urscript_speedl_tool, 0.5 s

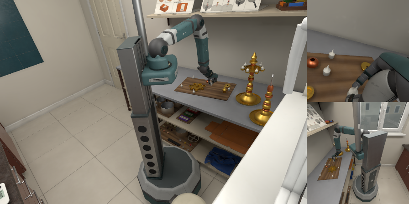R 385 787 1422, -9 95 30, 96 0 29, 6, tips 15 32 125, 15 60 126, 7 44 67. Base. Camera 865, -8 53 84, 99 15 0

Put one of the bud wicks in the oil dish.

speedl(in_tool([0.084, -0.071, 0.018, 0.07, 0.00, -0.19]), a=5)
rq_move(255)
set_thumb([0.000, 0.000, 0.000])
set_index([0.000, 0.000, 0.000])
set_middle([0.000, 0.000, -0.002])
set_base([0.000, 0.000, 0.000])
